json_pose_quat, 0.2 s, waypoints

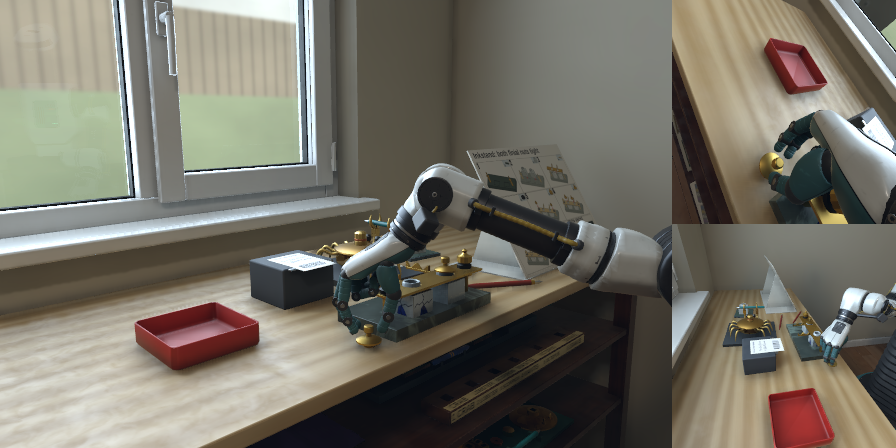R 580 -222 34, 0 0 -100, 99 11 0, 25, tips 15 26 124, 24 66 125, 6 66 125, -10 42 60, -22 40 55. Base. Camera 384 495 317, 32 -93 -18, -95 -32 -2
{"arm": {"position": [0.580, -0.222, 0.034], "rotation": [0.001, -0.666, -0.746, -0.002], "gripper": 0.025, "thumb": [0.015, 0.026, 0.124], "index": [0.024, 0.066, 0.125], "middle": [0.006, 0.066, 0.125], "ring": [-0.010, 0.042, 0.060], "little": [-0.022, 0.040, 0.055]}, "base": [0.000, 0.000, 0.000]}

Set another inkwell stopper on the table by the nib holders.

{"arm": {"position": [0.581, -0.223, 0.077], "gripper": 0.024, "thumb": [0.015, 0.027, 0.124], "index": [0.024, 0.067, 0.125], "ring": [-0.010, 0.041, 0.064], "little": [-0.021, 0.039, 0.059]}, "base": [0.000, 0.001, 0.000]}
